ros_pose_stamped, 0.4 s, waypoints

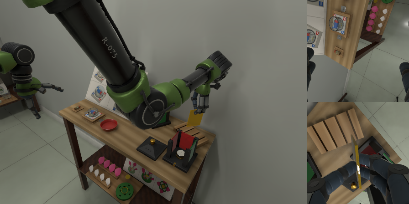R 599 -359 1033, -9 -6 -99, -69 -72 10, 0, tips 0 -9 144, 12 7 146, -12 7 146. L 291 233 1028, 50 3 -86, -86 -6 -50, 126, tips 0 75 145, 12 -74 147, -12 -74 147. Camera -63 -474 1457, 76 39 -52, 48 -87 6
right_pose: {position: {x: 0.5987, y: -0.3594, z: 1.0327}, orientation: {x: 0.926, y: -0.374, z: -0.030, w: 0.043}}
right_gripper: {position: 0.0000}
right_thumb: {thumb_x: 0.0000, thumb_y: -0.0086, thumb_z: 0.1444}
right_index: {index_x: 0.0115, index_y: 0.0072, index_z: 0.1461}
right_middle: {middle_x: -0.0115, middle_y: 0.0070, middle_z: 0.1464}
left_pose: {position: {x: 0.2908, y: 0.2333, z: 1.0280}, orientation: {x: -0.706, y: 0.659, z: -0.178, w: 0.190}}
left_gripper: {position: 0.1261}
left_thumb: {thumb_x: 0.0000, thumb_y: 0.0752, thumb_z: 0.1454}
left_index: {index_x: 0.0115, index_y: -0.0741, index_z: 0.1465}
left_middle: {middle_x: -0.0115, middle_y: -0.0741, middle_z: 0.1465}

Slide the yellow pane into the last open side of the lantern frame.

right_pose: {position: {x: 0.5173, y: -0.3558, z: 1.0619}, orientation: {x: 0.808, y: -0.586, z: -0.063, w: 0.022}}
right_thumb: {thumb_x: 0.0000, thumb_y: 0.0043, thumb_z: 0.1378}
right_index: {index_x: 0.0115, index_y: -0.0039, index_z: 0.1412}
right_middle: {middle_x: -0.0115, middle_y: -0.0041, middle_z: 0.1415}
left_pose: {position: {x: 0.2910, y: 0.2333, z: 1.0280}, orientation: {x: -0.706, y: 0.659, z: -0.178, w: 0.190}}
